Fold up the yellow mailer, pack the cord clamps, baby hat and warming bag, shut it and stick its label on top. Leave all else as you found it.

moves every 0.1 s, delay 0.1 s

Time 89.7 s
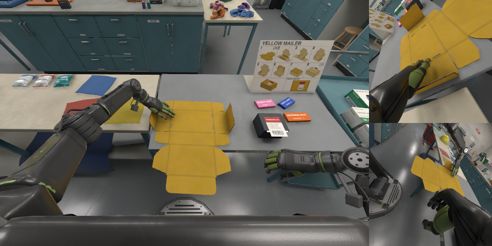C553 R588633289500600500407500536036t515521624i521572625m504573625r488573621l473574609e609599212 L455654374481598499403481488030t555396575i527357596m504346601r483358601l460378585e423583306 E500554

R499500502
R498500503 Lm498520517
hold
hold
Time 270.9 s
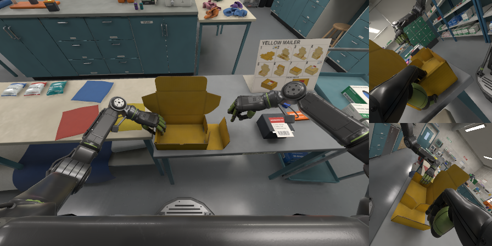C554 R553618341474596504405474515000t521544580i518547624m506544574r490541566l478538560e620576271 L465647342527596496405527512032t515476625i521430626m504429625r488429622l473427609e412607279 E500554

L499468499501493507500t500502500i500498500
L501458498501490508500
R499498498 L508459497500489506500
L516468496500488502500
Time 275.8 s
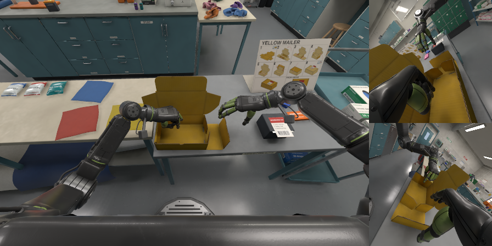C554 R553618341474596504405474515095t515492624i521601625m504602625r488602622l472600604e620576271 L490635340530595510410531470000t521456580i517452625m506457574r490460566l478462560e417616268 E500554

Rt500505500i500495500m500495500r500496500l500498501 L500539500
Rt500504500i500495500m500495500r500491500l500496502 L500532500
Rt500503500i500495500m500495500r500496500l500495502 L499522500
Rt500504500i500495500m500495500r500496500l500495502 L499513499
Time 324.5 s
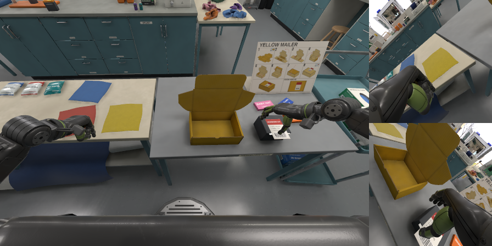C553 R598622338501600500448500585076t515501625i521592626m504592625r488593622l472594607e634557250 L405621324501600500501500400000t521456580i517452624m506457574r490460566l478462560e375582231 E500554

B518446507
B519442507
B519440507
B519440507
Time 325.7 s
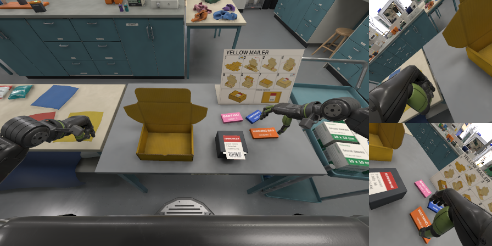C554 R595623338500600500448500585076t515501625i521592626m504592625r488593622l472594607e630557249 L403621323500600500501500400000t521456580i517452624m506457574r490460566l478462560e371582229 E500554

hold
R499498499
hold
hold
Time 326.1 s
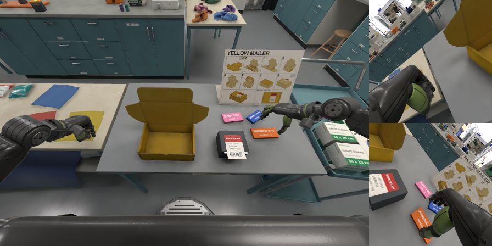C554 R597622338500600500448500585076t515501625i521592626m504592625r488593622l472594607e633557250 L404621324500600500501500400000t521456580i517452624m506457574r490460566l478462560e374582230 E500554

hold
hold
hold
hold
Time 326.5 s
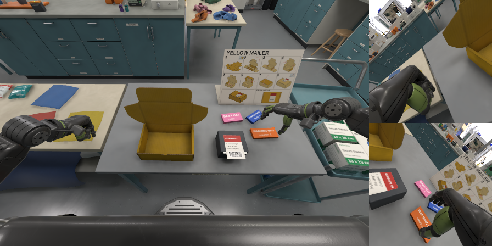C554 R596623338500600500448500585076t515501625i521592626m504592625r488593622l472594607e632557250 L404621324500600500501500400000t521456580i517452624m506457574r490460566l478462560e373582230 E500554

R501506516
R504514533
R505517541500499500500
R505516541
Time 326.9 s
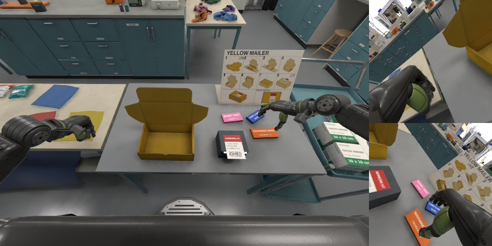C554 R598628349500600499448500585076t515501625i521592626m504592625r488593622l472594607e629565259 L404621324500600500501500400000t521456580i517452624m506457574r490460566l478462560e373582230 E500554

R504516541501499499500
R504516540r500501500
R505515539
R505514537501500499500
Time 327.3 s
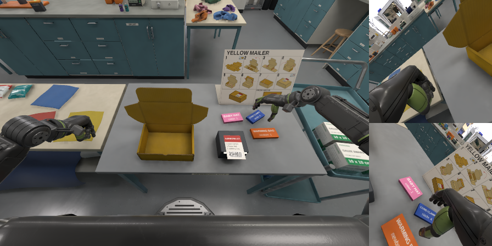C554 R600635367499600499447500585076t515501625i521592626m504592625r488593622l472594607e619574275 L404621324500600500501500400000t521456580i517452624m506457574r490460566l478462560e373582230 E500554

R503509523
hold
R501498499501500499500
hold
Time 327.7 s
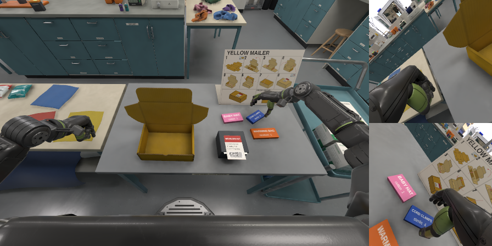C554 R601638372500600500446500584076t515501625i521592626m504592625r488593622l472594607e614577280 L404621323500600500501500400000t521456580i517452624m506457574r490460566l478462560e373582229 E500554

hold
hold
R500515499
R501529499i500501500r500498500l500499501
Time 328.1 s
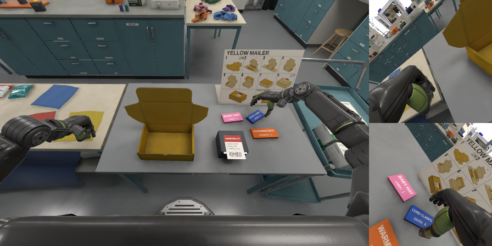C554 R601640373500600500446500584076t515501625i521592626m504592625r488593622l472594607e614578281 L404621324500600500501500400000t521456580i517452624m506457574r490460566l478462560e373582230 E500554

R501531498t501504500i500499500m500499500
R501524499t500503500i500496500m500495500r500496500l500496501e492508505
R500516499t500503500r500496500l500496501
R500510499t500504500i500496500m500496500r500496500l500497501
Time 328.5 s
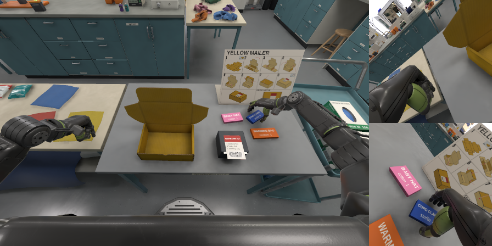C554 R601651372500600500446500584070t515504625i521589626m504588625r488589622l473590609e610582282 L404621324500600500501500400000t521456580i517452624m506457574r490460566l478462560e373582229 E500554

Ri500497500
Rt500503500i500499500
R500499499t500508500i500496500m500497500
Rt500508500m500496500r500496500l500496500
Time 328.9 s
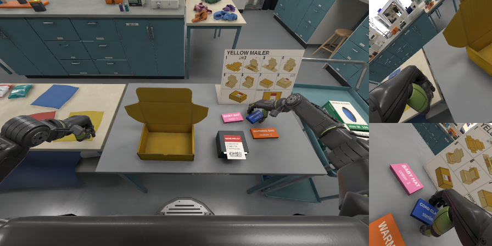C554 R601653372500600500446500584063t515508625i521586626m504586625r488587622l473589609e610582283 L404621324500600500501500400000t521456580i517452624m506457574r490460566l478462560e373582230 E500554

Rt501511500i500494500m500495500
R500500499500499500500t501511499i500493500m500494500
Rt500497500i500499500m500499500
Ri500502500
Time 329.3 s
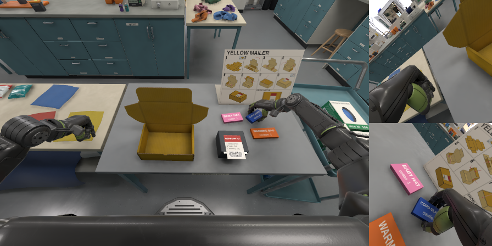C554 R601653372500600500446500584049t515517624i521580626m504580625r488584622l473585609e609582283 L404621324500600500501500400000t521456580i517452624m506457574r490460566l478462560e373582230 E500554

Rt499493500m500502500
Rt500499500i500499500m500499500r500495500l500496500
Rt500506500i500496500m500498500
Rt501511499i500494500m500497500
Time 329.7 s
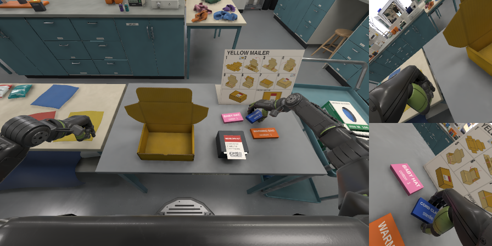C554 R601653372500600500446500584052t515513625i521580626m504581625r488580622l473582609e609582283 L404621324500600500501500400000t521456580i517452624m506457574r490460566l478462560e373582230 E500554

Rt501515498i500494499m500497499
Ri500494499m500496499r500495500l500495500
Rt500512498i500492499m500495499r500498499l500494500
R500499499r500498499
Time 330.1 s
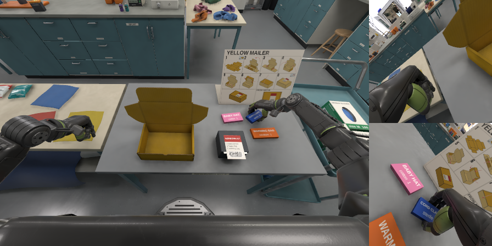C554 R601653372500600500446501584045t516518624i521578625m504578625r488578622l473577609e609582283 L404621324500600500501500400000t521456580i517452624m506457574r490460566l478462560e373582230 E500554

Rt500512498r500498500
Rm500497500
hold
hold
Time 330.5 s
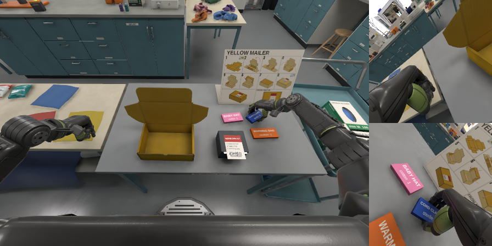C554 R601653372500600500446500584045t515518624i521578625m504578625r488578622l473575609e610582283 L404621324500600500501500400000t521456580i517452624m506457574r490460566l478462560e373582230 E500554

R500484499
R499468499
R496457496
R491456491
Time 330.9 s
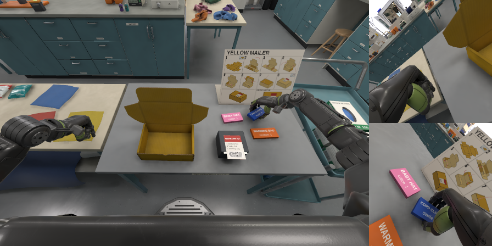C554 R600642371501600500446500584045t516518624i521578625m504578625r488578622l473575609e614578280 L404621323500600500501500400000t521456580i517452624m506457574r490460566l478462560e373582229 E500554

R484457486
R476460481500501501500
R468472475500504501500
R462484470499506501500
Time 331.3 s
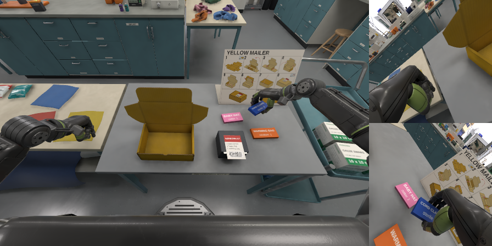C554 R591626364501600501448500586045t516518624i521578625m504578625r488578622l473575609e622571272 L404621324500600500501500400000t521456580i517452624m506457574r490460566l478462560e373582230 E500554

R457493466499507501500e510492484
R455497465500507501500e507494488
R455500465499508501500e504498492
R455500464499508501500
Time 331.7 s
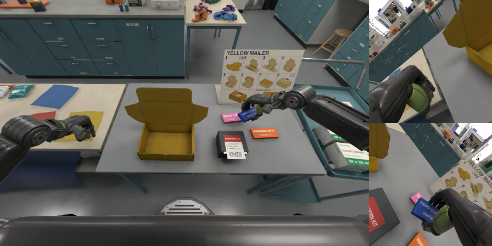C554 R572625351501600500458500591045t516518624i521578625m504578625r488578622l473575609e625568267 L404621324500600500501500400000t521456580i517452624m506457574r490460566l478462560e373582230 E500554

R455499464499508501500
R455499465499508501500
R455500466499508501500
R455500467500508500500
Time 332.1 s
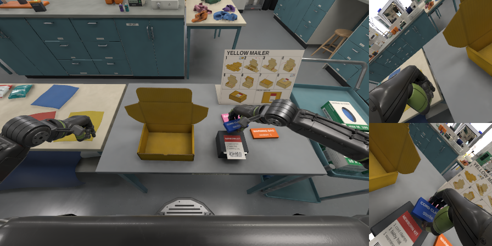C554 R553625336500600500469500595045t516518624i521578625m504578625r488578622l473575609e623574268 L404621324500600500501500400000t521456580i517452624m506457574r490460566l478462560e373582230 E500554

R454500472500508500500
R452500477499508500500
R450501484499507500500
R449502489500507500500e453529534
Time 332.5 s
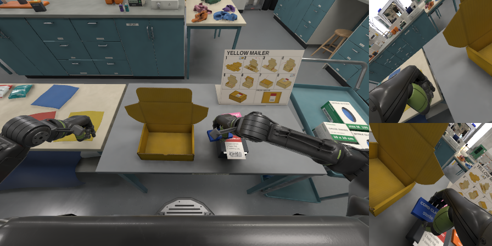C554 R532626327500600500481500598045t516518624i521578625m504578625r488578622l473575609e610587279 L404621324500600500501500400000t521456580i517452624m506457574r490460566l478462560e373582230 E500554

R447502495500507500500e446525535
R446502499500507500500e441522532
R446502501500507500500e438518527
R446502502500507500500e437514522
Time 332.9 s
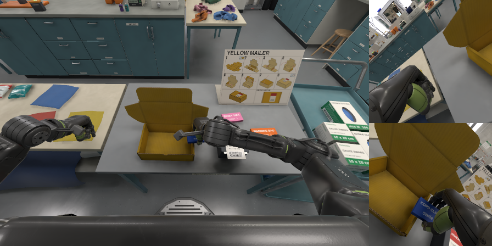C554 R509627326500600500492500600045t516518624i521578625m504578625r488578622l473575609e586596292 L404621324500600500501500400000t521456580i517452624m506457574r490460566l478462560e373582230 E500554

R447503502500506500500e438510516
R449505501500506500500e442507511
R457511501500505500500t499512498r500497499
R466518502500504500500
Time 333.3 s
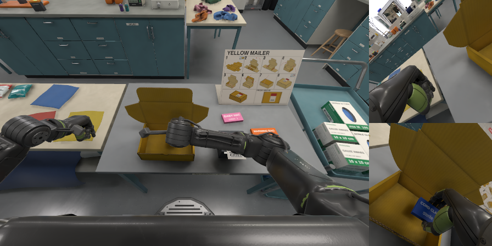C554 R488630327501600500501500600045t515518624i521578625m504578625r488578622l473575609e562600297 L404621324500600500501500400000t521456580i517452624m506457574r490460566l478462560e374582230 E500554

R478527502
R487533502501501501500
R493535502
R495532502e496506493
